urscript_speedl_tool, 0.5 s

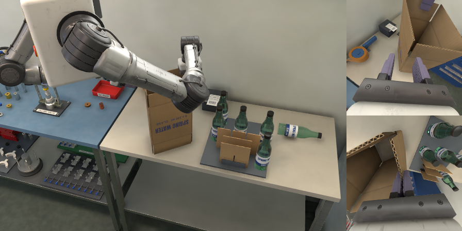R 50 834 1195, 0 100 1, 99 -1 17, 3. L -201 842 1211, 87 47 15, 17 0 -98, 44. Base. Camera 2039, -2 66 75, 100 3 0

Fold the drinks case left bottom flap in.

speedl(in_tool([0.000, 0.000, 0.000, 0.00, 0.00, 0.00]), a=5) # right
rq_move(254) # right
speedl(in_tool([0.037, -0.013, 0.077, 0.00, 0.00, 0.00]), a=5) # left
rq_move(137) # left
set_base([0.000, 0.000, 0.000])
